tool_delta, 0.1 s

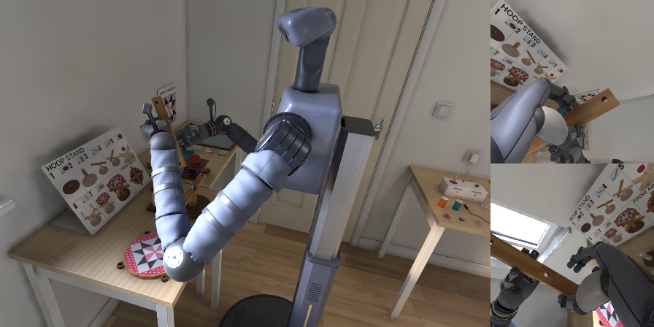R -206 441 962, -27 -6 -96, -91 34 23, 46, tips 15 16 124, 24 77 125, 6 77 125, -10 40 66, -21 39 59. L -249 358 923, 23 -6 97, 91 -34 -24, 24, tips 14 -27 124, 23 -66 125, 5 -66 125, -10 -43 56, -22 -42 51. Base. Camera 1650, 4 48 88, 100 -8 0

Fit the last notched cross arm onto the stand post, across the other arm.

R498501521501502500500t500500500i500500500m500500500r500500500l500500500 L500500500500500500485t503468488i498516494m500517493r500500500l500500500 B500500500
